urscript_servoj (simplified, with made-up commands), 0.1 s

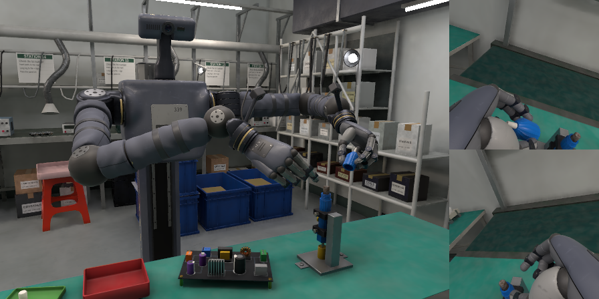R joints 68 8 -63 87 -143 56 -85, 613 173 209, 5 79 -62, 100 -6 0, 18, tips 15 24 125, 15 70 125, 6 44 74, -10 40 66, -22 39 60. L joints 103 84 -103 110 79 -33 80, 573 338 218, 33 -69 -65, -88 -47 5, 21, tips 15 -28 124, 24 -64 125, 6 -64 125, -10 -43 56, -22 -42 51. Torso joints 583. Base. Camera 1148 -252 381, -90 39 -18, 40 92 0
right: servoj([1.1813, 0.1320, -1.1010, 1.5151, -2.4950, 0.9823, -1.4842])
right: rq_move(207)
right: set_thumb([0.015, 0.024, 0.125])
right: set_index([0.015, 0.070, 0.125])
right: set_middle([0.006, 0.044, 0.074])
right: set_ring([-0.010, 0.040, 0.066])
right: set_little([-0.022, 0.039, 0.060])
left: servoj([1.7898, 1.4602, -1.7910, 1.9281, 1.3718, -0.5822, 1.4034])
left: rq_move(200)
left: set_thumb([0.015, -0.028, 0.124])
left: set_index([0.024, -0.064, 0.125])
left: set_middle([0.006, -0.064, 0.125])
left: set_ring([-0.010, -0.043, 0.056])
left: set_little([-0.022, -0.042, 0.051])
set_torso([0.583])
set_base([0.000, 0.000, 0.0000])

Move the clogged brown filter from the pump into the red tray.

right: servoj([1.2506, 0.0562, -1.1951, 1.4396, -2.5228, 0.9831, -1.3829])
right: set_thumb([0.015, 0.023, 0.125])
right: set_index([0.015, 0.071, 0.125])
right: set_middle([0.006, 0.043, 0.075])
right: set_little([-0.021, 0.039, 0.060])
left: servoj([1.7613, 1.4951, -1.8024, 1.8800, 1.6149, -0.4595, 1.1097])
left: rq_move(239)
left: set_thumb([0.015, -0.046, 0.119])
left: set_index([0.022, -0.056, 0.123])
left: set_middle([0.006, -0.055, 0.122])
set_base([0.000, 0.000, -0.0002])
